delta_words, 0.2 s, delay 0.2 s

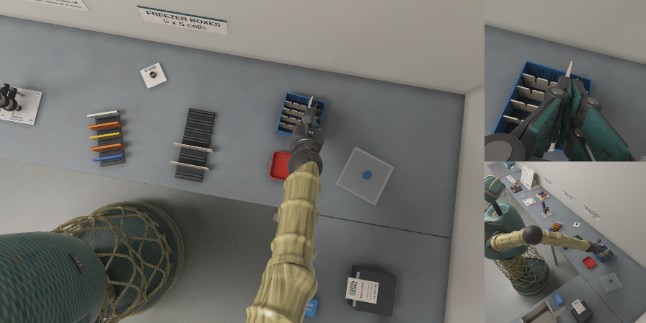R 207 988 261, 19 68 71, 97 0 -26, 1. Camera 1907, 1 99 13, 100 -1 0

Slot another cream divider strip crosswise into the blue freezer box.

R right 2 down 5 away 5 tipaway 0 close 1
